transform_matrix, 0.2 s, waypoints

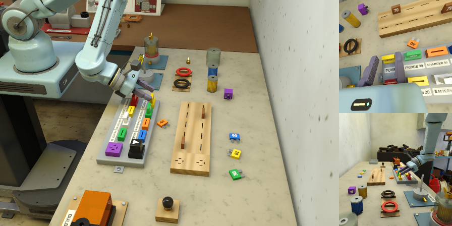R 529 -188 68, 85 2 -53, 1 -100 -2, 39. Camera 709 -975 620, -11 79 -61, 99 14 0
matrix: 0.528 0.008 0.849 0.529 -0.009 -1.000 0.015 -0.188 0.849 -0.016 -0.528 0.068; gripper: 0.039

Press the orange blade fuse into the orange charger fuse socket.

matrix: 0.605 -0.039 0.795 0.533 -0.074 -0.997 0.007 -0.196 0.793 -0.063 -0.606 0.080; gripper: 0.038
